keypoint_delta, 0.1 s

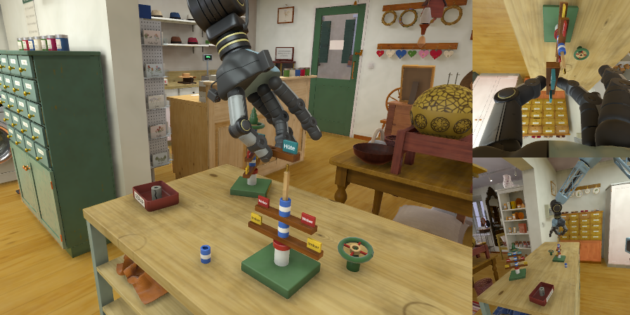R 64 156 547, 36 88 -32, 71 -4 70, 15, tips 0 -20 176, 30 96 176, 0 18 178, -30 96 176. Camera 431, 0 31 95, 100 -1 0

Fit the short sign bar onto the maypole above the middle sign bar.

R508502497513498510491499489t500508497i500500500m500489496r500499500
